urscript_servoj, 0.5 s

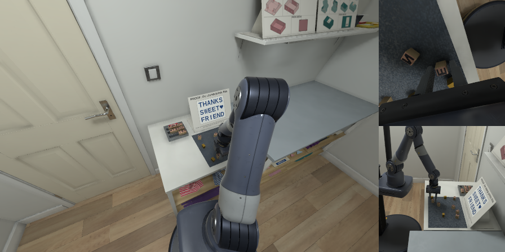R joints 17 36 107 0 36 66, 414 -109 29, 1 0 -100, -99 -12 -1, 34. Torso joints 475. Base. Camera 22 140 702, 70 -11 -70, -16 -99 0
servoj([0.2983, 0.6323, 1.8698, -0.0012, 0.6305, 1.1508])
rq_move(177)
set_torso([0.475])
set_base([0.000, 0.000, 0.0000])

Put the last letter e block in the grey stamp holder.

servoj([0.2993, 0.6341, 1.8673, -0.0016, 0.6316, 1.1501])
rq_move(255)
set_base([0.000, 0.000, -0.0002])
